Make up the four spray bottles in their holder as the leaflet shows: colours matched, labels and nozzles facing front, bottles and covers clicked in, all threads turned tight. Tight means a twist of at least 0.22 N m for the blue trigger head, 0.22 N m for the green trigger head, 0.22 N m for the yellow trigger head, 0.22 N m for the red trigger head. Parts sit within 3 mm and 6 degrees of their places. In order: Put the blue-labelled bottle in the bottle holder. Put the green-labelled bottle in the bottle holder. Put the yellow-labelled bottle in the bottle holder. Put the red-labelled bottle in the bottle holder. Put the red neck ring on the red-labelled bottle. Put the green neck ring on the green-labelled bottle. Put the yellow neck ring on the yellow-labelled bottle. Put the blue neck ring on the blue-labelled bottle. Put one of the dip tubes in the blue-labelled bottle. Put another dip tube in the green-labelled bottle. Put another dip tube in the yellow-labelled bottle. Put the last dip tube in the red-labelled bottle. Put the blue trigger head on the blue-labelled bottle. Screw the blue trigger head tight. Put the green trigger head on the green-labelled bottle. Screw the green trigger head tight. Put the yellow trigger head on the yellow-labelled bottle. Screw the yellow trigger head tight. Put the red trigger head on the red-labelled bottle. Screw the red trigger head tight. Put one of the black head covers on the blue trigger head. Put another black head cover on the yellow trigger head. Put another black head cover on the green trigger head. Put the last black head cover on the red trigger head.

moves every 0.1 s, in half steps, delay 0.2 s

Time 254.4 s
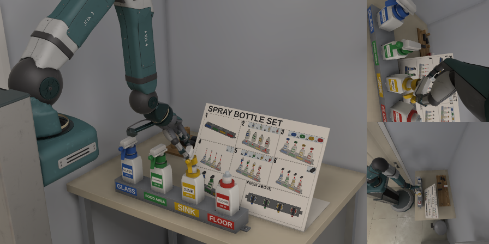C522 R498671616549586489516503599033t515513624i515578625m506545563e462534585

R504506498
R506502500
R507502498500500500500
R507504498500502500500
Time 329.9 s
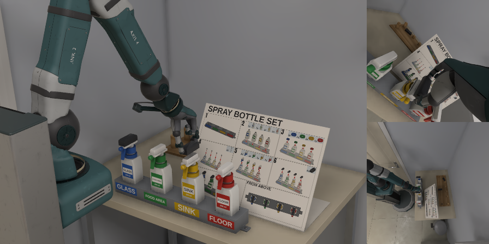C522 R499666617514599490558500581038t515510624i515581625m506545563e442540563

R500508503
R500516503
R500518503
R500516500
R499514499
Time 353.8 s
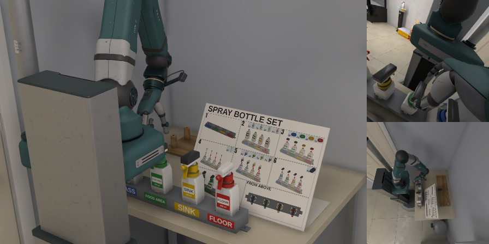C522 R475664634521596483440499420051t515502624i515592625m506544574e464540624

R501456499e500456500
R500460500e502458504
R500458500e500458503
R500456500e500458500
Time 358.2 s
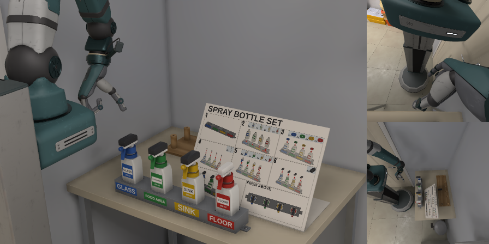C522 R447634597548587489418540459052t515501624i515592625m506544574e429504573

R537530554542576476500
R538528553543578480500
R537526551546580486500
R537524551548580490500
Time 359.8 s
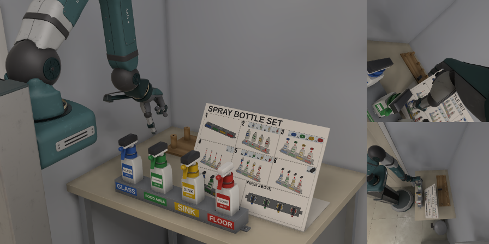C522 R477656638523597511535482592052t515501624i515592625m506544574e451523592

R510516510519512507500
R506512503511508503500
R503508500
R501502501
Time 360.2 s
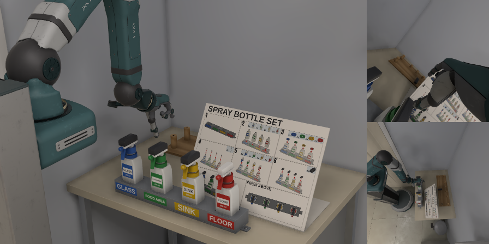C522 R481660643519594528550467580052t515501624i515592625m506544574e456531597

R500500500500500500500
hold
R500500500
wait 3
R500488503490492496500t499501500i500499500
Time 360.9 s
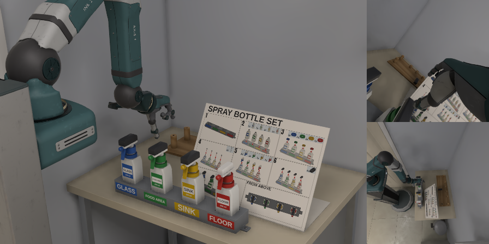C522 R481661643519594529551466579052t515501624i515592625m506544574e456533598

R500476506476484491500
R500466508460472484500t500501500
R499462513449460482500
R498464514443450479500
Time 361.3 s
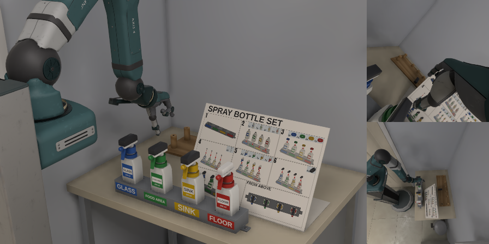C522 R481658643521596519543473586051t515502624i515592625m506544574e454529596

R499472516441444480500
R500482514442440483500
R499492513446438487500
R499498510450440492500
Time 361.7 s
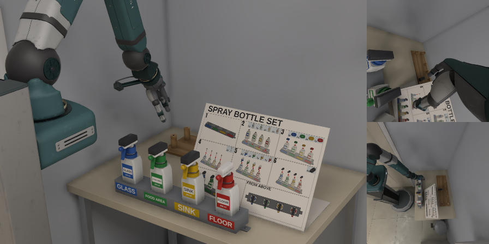C522 R482651645533594490506509599051t515502624i515592625m506544574e448519589

R499504507457446496500
R499508504469456498500
R500508503479468499500
R501504501486480500500
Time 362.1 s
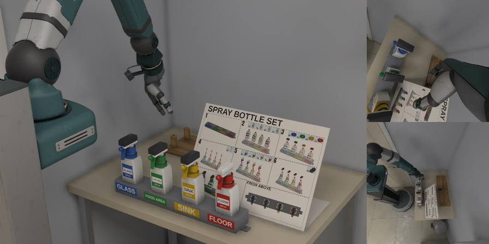C522 R482651647546585476468541585051t515502624i515592625m506544574e447520591

R500502500492488500500
hold
hold
hold
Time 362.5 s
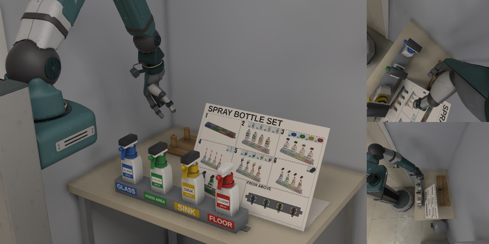C522 R482652647550583475457549576051t515502624i515592625m506544574e447522594

B503500500
B511500500
R501502501 B524500500
B537500500
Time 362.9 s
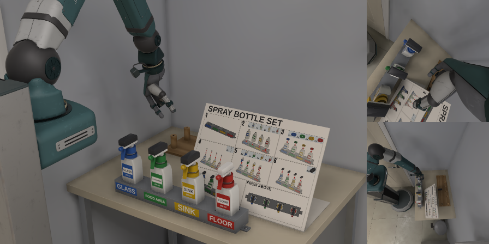C522 R483652647550583475457549576051t515502624i515592625m506544574e447522594

B548500500
B556500500
B562500500
B565500500
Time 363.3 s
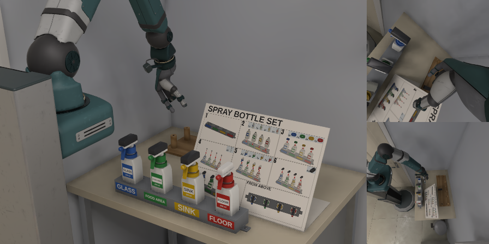C522 R493652661550583475457549576051t515502624i515592625m506544574e455523605

B566500499
B563500499
B557500500
B549500500
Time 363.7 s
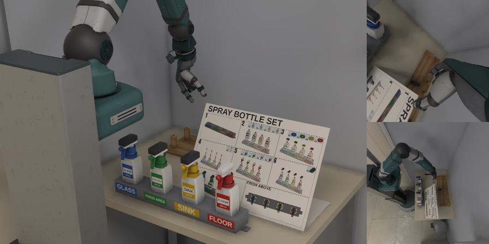C522 R509652683549583475457549576051t515502624i515592625m506544574e471523627

B539500500
B528500500
B515500500
hold
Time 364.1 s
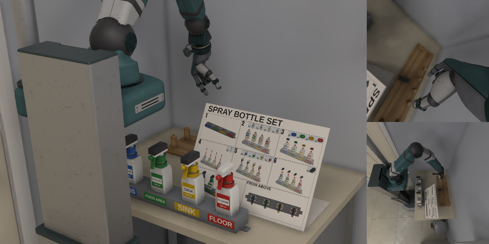C522 R520652699549583474457549576051t515502624i515592625m506544574e484523644

hold
hold
hold
hold
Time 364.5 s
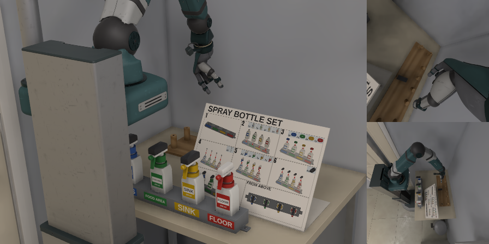C522 R521652700549583475457549576051t515502624i515592625m506544574e486523648

R500504500
R499516499e500518500
R500534500e500536500
R500550500e501546501
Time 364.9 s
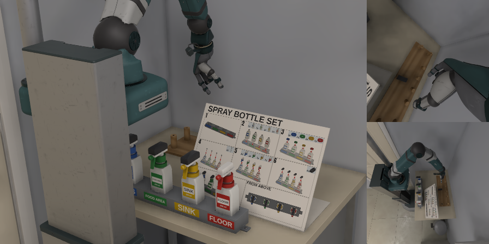C522 R521653700549583475457549576051t515502624i515592625m506544574e486523648

R500552500e503548506
R500548500e502546504
R500542500e500542500
R500540500e499540499
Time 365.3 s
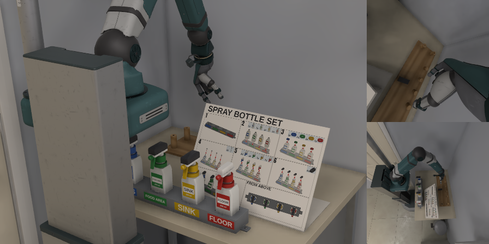C522 R521663700549583474457549576051t515502624i515592625m506544574e486531648

R500536500e500538497
R500528500e497534494
Re497518494
hold
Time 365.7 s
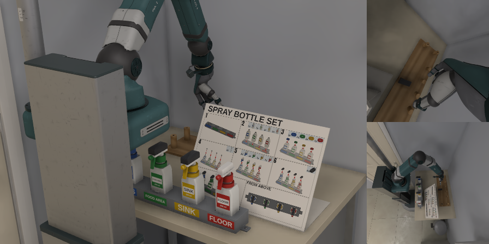C522 R521671700549583475457549576051t515502624i515592625m506544574e486540648

hold
hold
hold
R501500499492486500500
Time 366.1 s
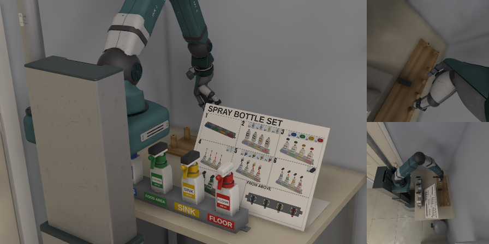C522 R521672700549583475457549576051t515502624i515592625m506544574e486542647

R504502496480468501500
R508516494470448502500
R513532493465434505500
R515544492462428511500
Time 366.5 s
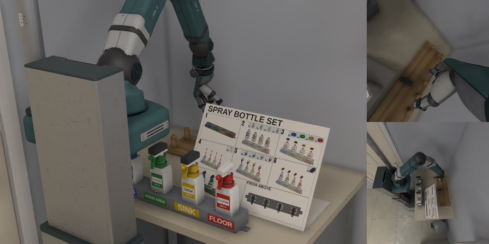C522 R522672700553581475446555563051t515502624i515592625m506544574e486543648

R515550492462426517500
R515552492465426522500
R517550494468426528500
R518550495473428532500
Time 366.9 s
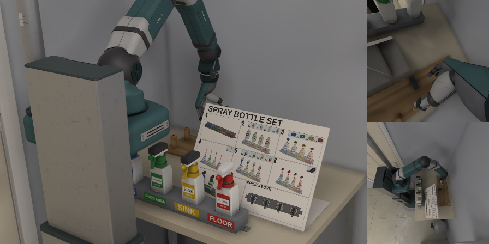C522 R524680699557580482422559518051t515502624i515592625m506544574e491554656

R518550495476432538500
R518548495480438539500
R517546497484446540500
R514542497488456536500
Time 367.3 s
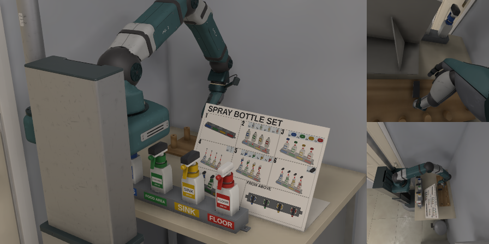C522 R528692697540591492416533458051t515502624i515592625m506544574e497571662

R511538497491464533500
R508532497494472527500
R507528498496478521500
R504522501498486514500
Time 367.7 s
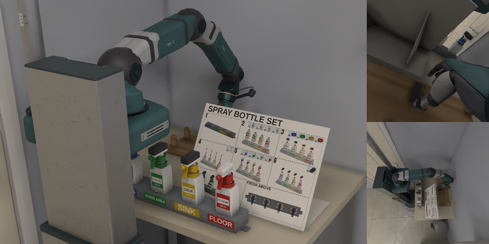C522 R531701696517598493428508432051t515502624i515592625m506544574e502590664

R501516501497492509500
R500510500
hold
hold
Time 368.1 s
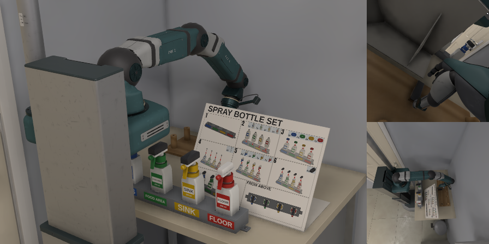C522 R531705696508599493434500425051t515502624i515592625m506544574e504600664

hold
hold
R500514500
R500528500
R500534500
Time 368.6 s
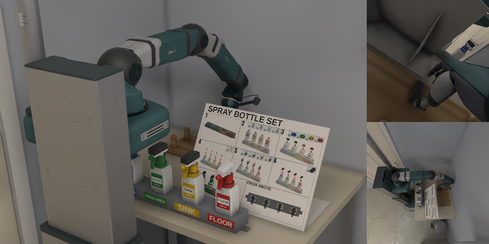C522 R531706696508599493434500425051t515502624i515592625m506544574e504601664

R500530500
R500526500
R500522500
R500516500
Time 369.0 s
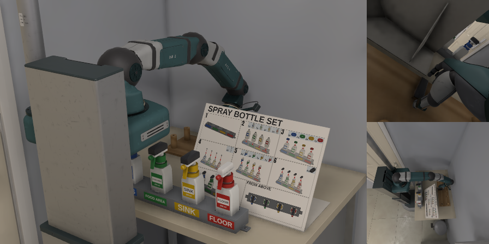C522 R531712696508599493434500425051t515502624i515592625m506544574e504608664

R500510500
hold
hold
Rt500505500i500493500
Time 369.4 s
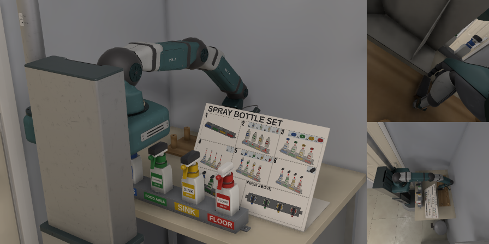C522 R531715696508599493434500425051t515502624i515592625m506544574e503612664

hold
Rt500505500i500493500
Rt500504500i500494500
Rt500504500i500494500
Rt500504500i500494500
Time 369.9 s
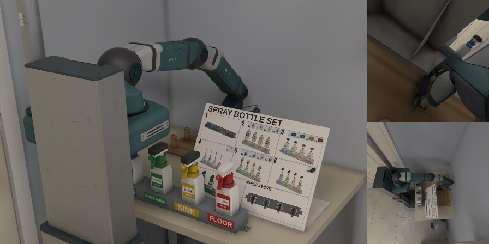C522 R531715696508599493434500425043t515506624i515585625m506544574e503612664

Rt500503500i500497500
Rt500508500i501492500m500500498
Rt501513499i502487499m500500497
Rt501514499m500500497
Rt501515499i501486499m500500497
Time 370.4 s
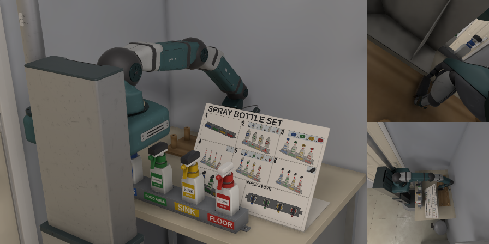C522 R531715696508599493434500425040t515508624i515582625m506544574e503612664

Rm500500497
Rm500500497
Rm500500497
hold
R500498500t501516499i501483498m500500497
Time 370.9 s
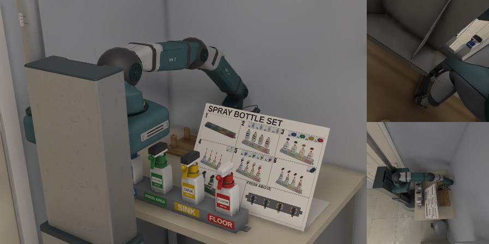C522 R531715696508599493434500425038t515509624i515581626m506544569e503612664

R500484500500504497500t501519498i501481497m500500497
R499466499497512492500i502481497
R497448497491530478500t501520498i502481497m500501498
R493440493485548466500m500501498
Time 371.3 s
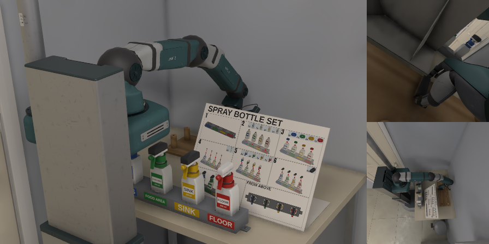C522 R531713696510599492432501427038t515509624i515580625m506544565e504610664

R493428490482560458500
R495420485480566457500
R501416482482568458500
R506418479482570458500
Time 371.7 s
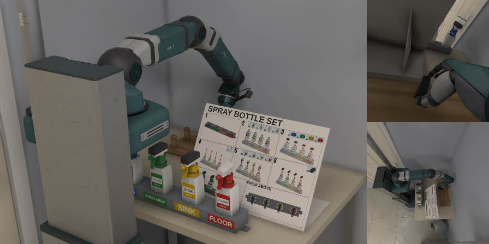C522 R531699694528593475412514454039t515509624i515580625m506545563e502595665

R511420477480574460500
R513422477479576461500
R518424475480578462500
R520426475480580462500
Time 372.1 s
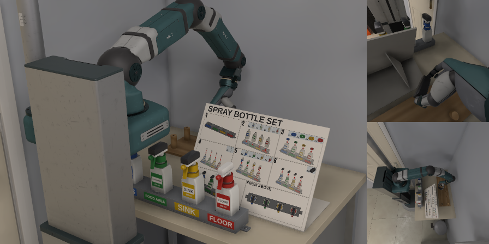C522 R532682689533577446408539499039t515509624i515580625m506545563e502579662

R523430472479584464500
R526434472478586465500
R530440471478588465500
R533442471476590467500
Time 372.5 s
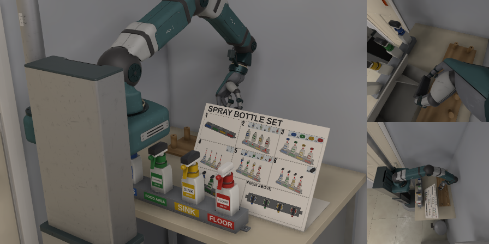C522 R535666682511561421434564540039t515509624i515580625m506545563e505569656

R533446468475590468500
R534450466474592470500
R534456466471592470500
R534458466469592471500
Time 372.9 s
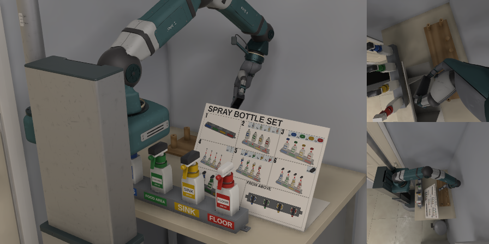C522 R540653675470548418485583554039t515509624i515580625m506545563e509562648

R536464465470592474500
R536468465467592474500
R533472465465592476500
R530476465464590477500
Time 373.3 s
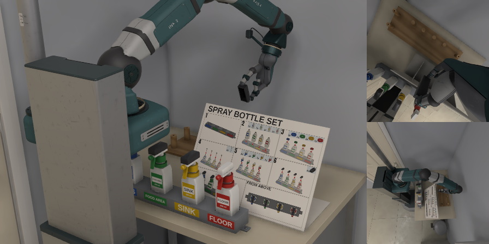C522 R547645668429542443532591527039t515509624i515580625m506545563e513557639

R529482467465588478500
R527486468464584480500
R523490472467576483500
R518494478470564485500
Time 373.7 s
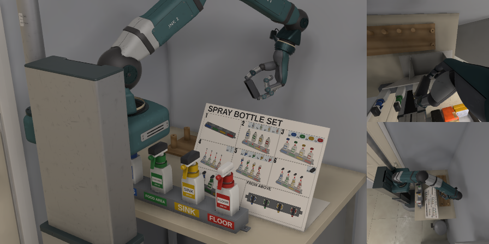C522 R553640662412546486548585476039t515509624i515580625m506545563e516553631

R510498487477546489500
R504500493484530493500
R503500497490518496500
R503500500494510497500
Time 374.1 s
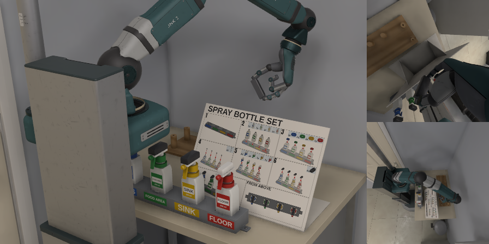C522 R556639658416553513537573442039t515509624i515580625m506545563e517551626

hold
hold
hold
hold
hold
